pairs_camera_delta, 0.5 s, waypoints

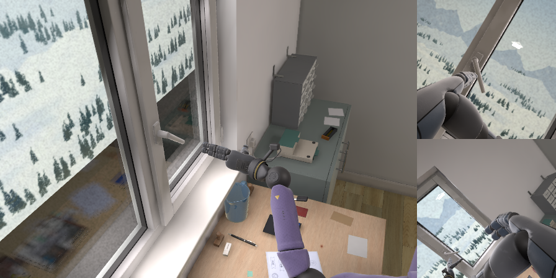R 702 -119 1037, -93 30 -21, -34 -48 81, 83, tips 17 -11 104, 26 92 107, 7 92 107. L 70 26 1145, -20 -38 90, 97 6 24, 83, tips 17 11 104, 26 -130 85, 7 -130 85. Camera 1999, -5 -82 -58

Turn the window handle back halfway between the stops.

R: position x=+0 y=+0 z=+0 rotation rx=+0.1 ry=+0.0 rz=+0.0 | L: position x=+14 y=+12 z=-16 rotation rx=+1.9 ry=+0.4 rz=-1.8 thumb thumb_x=+0 thumb_y=+0 thumb_z=+0 index index_x=+0 index_y=+0 index_z=-1 middle middle_x=+0 middle_y=+0 middle_z=-1
